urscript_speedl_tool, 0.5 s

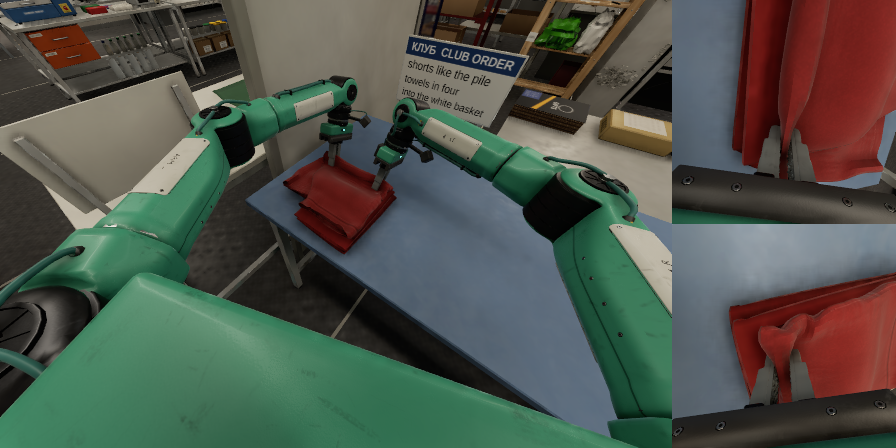R 127 471 515, -29 93 -20, -56 -34 -75, 13. L -10 472 631, -12 94 -33, -63 -33 -71, 9. Base. Head 18 52. Camera 529, 0 79 61, 100 0 0

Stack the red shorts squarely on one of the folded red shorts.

speedl(in_tool([-0.001, -0.020, -0.007, 0.17, 0.01, -0.01]), a=5) # right
rq_move(144) # right
speedl(in_tool([0.000, -0.022, -0.006, 0.17, -0.01, -0.01]), a=5) # left
rq_move(145) # left
set_base([0.000, 0.000, 0.000])
set_head([0.00, 0.00])
